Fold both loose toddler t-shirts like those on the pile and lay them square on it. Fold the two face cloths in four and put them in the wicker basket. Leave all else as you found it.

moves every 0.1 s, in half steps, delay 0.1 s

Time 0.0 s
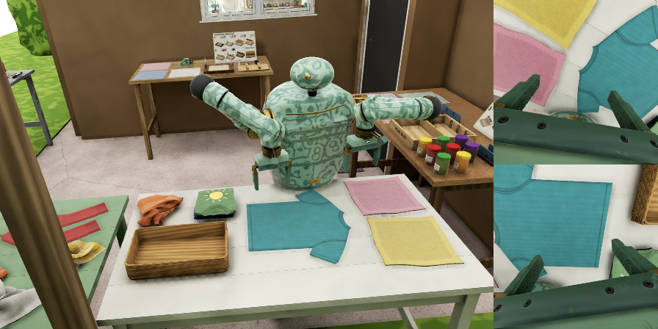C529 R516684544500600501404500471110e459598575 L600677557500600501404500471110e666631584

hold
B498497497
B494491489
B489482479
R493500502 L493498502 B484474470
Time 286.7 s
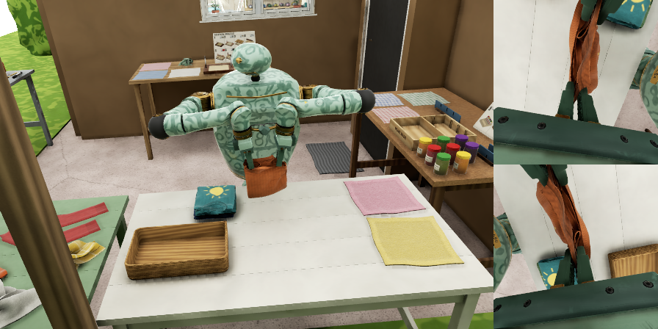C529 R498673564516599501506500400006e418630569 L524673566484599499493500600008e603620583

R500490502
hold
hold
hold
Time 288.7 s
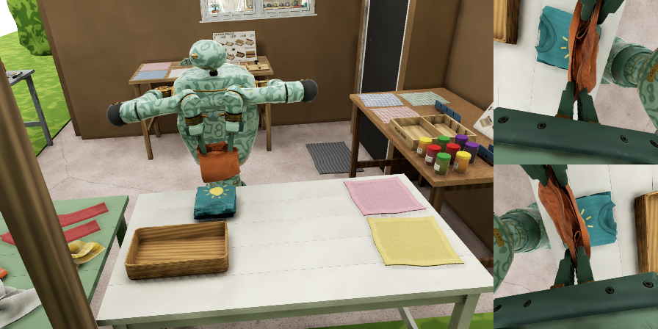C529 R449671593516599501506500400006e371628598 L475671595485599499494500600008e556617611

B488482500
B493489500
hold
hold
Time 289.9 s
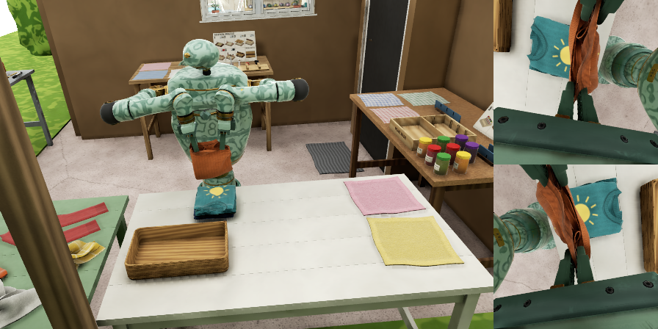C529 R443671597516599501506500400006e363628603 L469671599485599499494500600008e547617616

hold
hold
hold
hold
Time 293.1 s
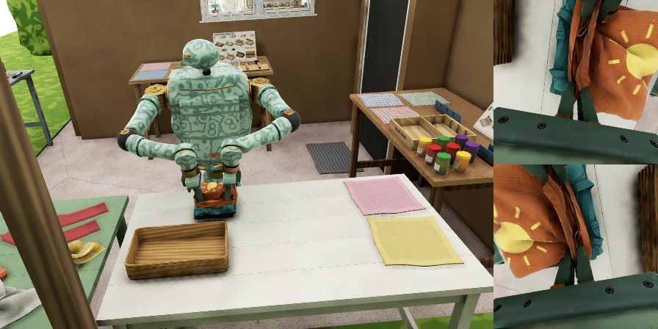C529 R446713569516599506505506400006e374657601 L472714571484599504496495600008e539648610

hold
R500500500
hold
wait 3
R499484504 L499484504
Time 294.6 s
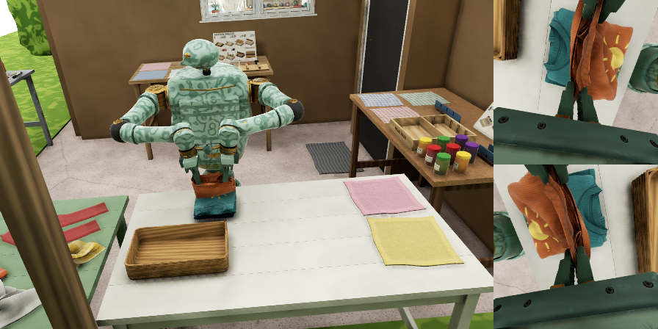C529 R445695577515599504505503400006e369646601 L471694578484599503495496600008e542638611

R498448534498500501500 L496448534496500499500
R497450536498500501500 L495450536
R497452538496500499500 L495452538498498500500
R496454542e486474505 L494454542498498500500
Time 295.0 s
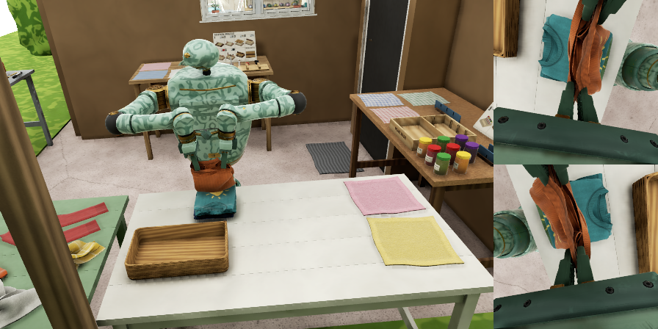C529 R444683584515599501505500400006e366638601 L470683585484599501495498600008e545630613

R494458542 L494458542
R495466536 L495468536
R498478524 L496478526
R499490514 L499488512500500500500
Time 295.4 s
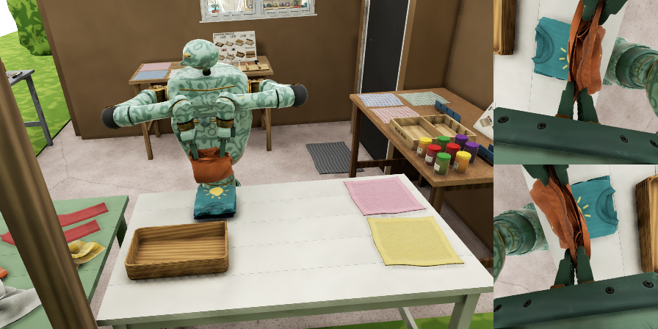C529 R443675592516599500505499400006e363632602 L469675593485599500494499600008e546623614

R499496504
L500500500
hold
hold
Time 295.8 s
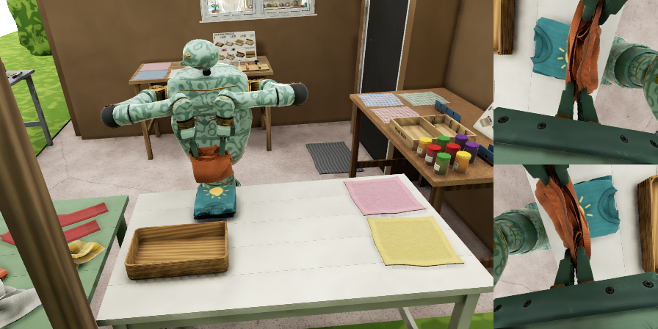C529 R443675593515599500505500400006e363631603 L469674594485599500495499600008e546621615

R499510504 L499510504
R499522504 L499524506
R500532500500498500500 L499534504
R501536496502498500500 L499538496
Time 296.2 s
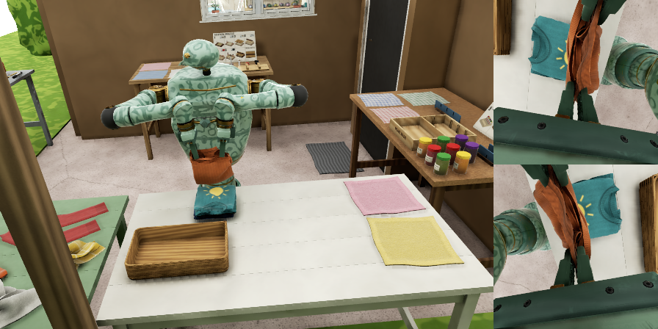C529 R442678593515599501505500400006e363632603 L468678595485599500495499600008e546623614

R501538488 L501540486
R499538477502500500500 L501538478502500500500
R500538473 L502536476
R500538473502500500500 L502536476502500500500
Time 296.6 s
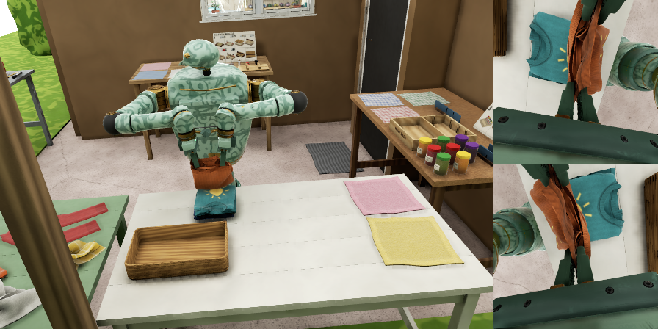C529 R443686590515599502505502400006e363639602 L469687591484599501495498600008e546629613

R500536475 L502534474
R502536476 L501534471
R502536474502500499500 L500536473502500500500
R502536474 L502536476
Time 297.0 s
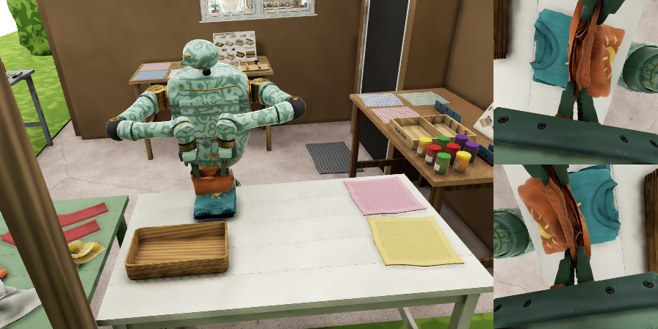C529 R443695584515599504506503400006e365645602 L469695585484599502496497600008e544635612

R500536475 L502536476
R499536479500500500500 L501536478502498500500
R501536480502500500500 L501536480
R502540482 L502538482
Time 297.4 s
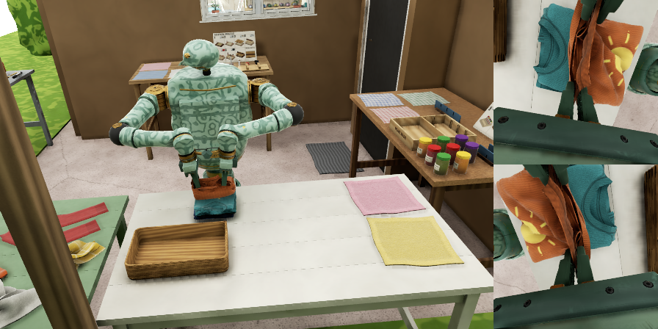C529 R443703579515599506506505400006e367650602 L469703580484599504495495600008e542641611

R502542484 L502542484500500500500
R499540487 L501540488
R500532492 L500532492
R499522496 L501522496
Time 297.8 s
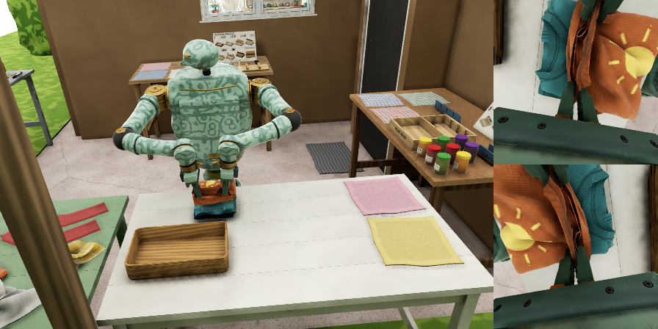C529 R444712575515599506506505400006e369656602 L469712576484599505496495600008e540647611

R500510500 L500510498
hold
hold
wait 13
R500504494500500500518 L500502494500500500516
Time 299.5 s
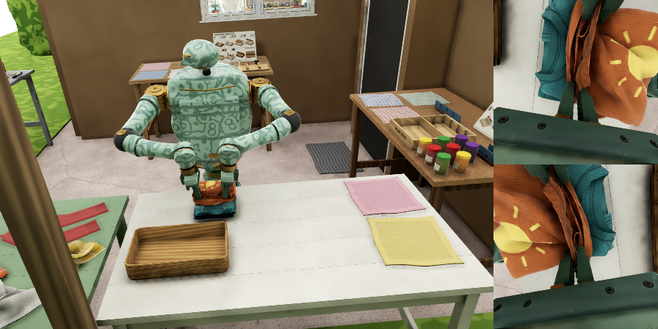C529 R444714575515599506506505400006e370658603 L469714576484599504495495600008e539649611

R501506488 L501506488
R500504490 L500504490
hold
L500498502
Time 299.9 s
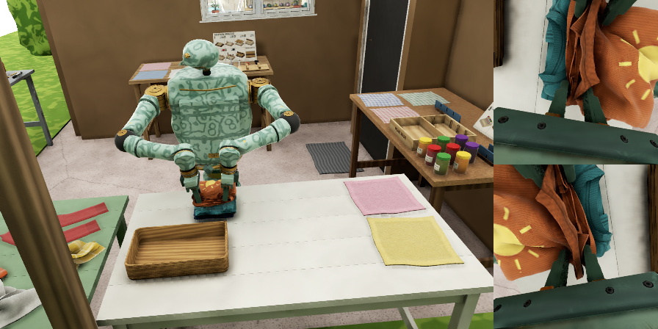C529 R444715573515599506506505400024e371658602 L470715574484599505496495600024e538650610

hold
hold
hold
hold
R500498492500500500518 L500498492500500500518
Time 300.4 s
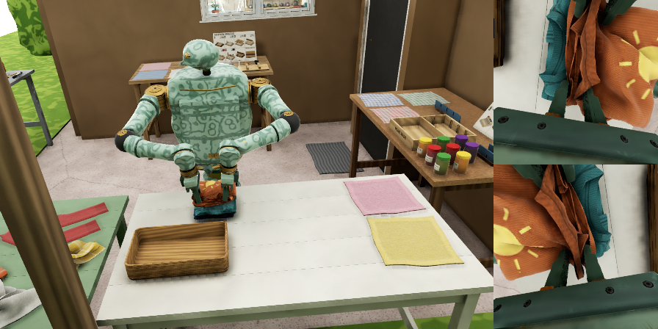C529 R444715573515599506506505400024e371658602 L470715574484599504495495600024e538650610

R501498486 L501498486
R502500490 L500500490
R501500496
hold
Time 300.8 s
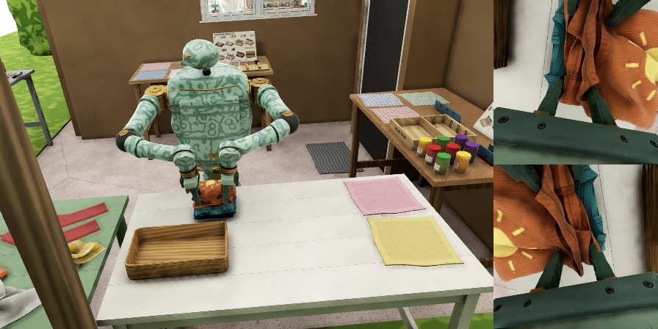C529 R444715570515599506506505400042e372658602 L470715572484599505496495600042e537650610

hold
hold
hold
R500498492500500500520 L500498490500500500520
R500498484 L502498484
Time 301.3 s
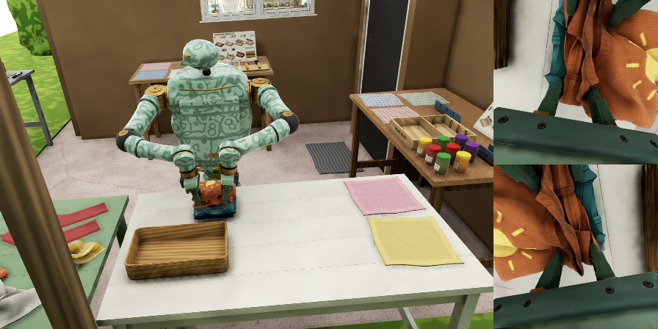C529 R444715570515599506506505400042e372658602 L470715571484599504496495600046e537650610

R501500488 L501500488
hold
hold
hold
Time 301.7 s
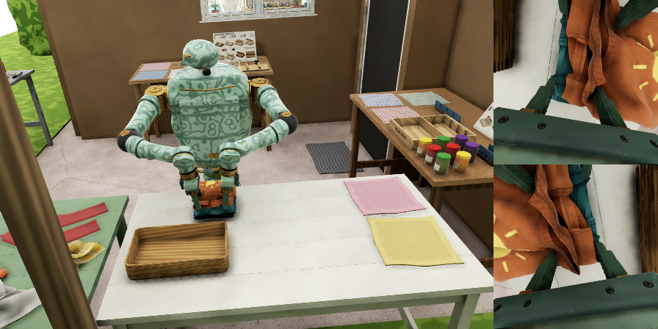C529 R444715568515599506506505400062e373658602 L470715569484599505495495600062e536650610

hold
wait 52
R500498490 L502498492
R501496480 L503496480
R501494469 L503494470
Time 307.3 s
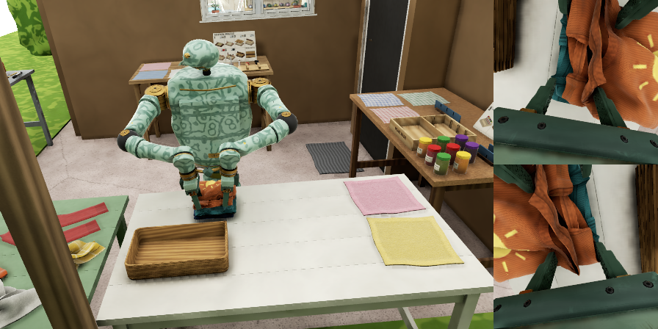C529 R444715567515599506506505400062e374658602 L470715568484599504495495600062e536650609

R500492465 L502490466
R502484467 L502482467
R502474474 L503474472
R502468482498502501500 L500468482498500500500
